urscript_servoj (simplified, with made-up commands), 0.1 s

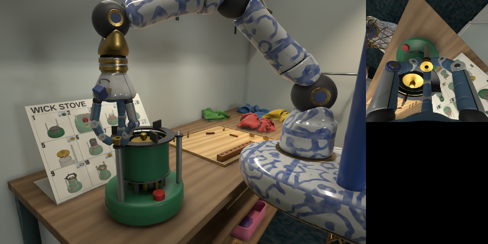R joints -28 39 40 81 -25 69 61, 376 425 225, 0 2 -100, 99 15 0, 22, tips 0 -20 146, 16 8 145, -16 10 146. Torso joints 574. Base. Camera -51 717 394, 60 -76 -25, -78 -63 1
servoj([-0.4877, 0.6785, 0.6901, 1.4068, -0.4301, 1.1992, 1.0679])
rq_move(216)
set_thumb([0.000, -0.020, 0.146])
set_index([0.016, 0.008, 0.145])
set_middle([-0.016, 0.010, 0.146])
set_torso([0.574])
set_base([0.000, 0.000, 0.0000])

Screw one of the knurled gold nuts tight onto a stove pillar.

servoj([-0.5560, 0.6421, 0.5709, 1.4124, -0.3441, 1.1776, 1.5014])
rq_move(243)
set_thumb([0.000, -0.013, 0.143])
set_index([0.005, 0.005, 0.140])
set_middle([-0.009, 0.002, 0.141])
set_base([0.000, 0.000, 0.0001])
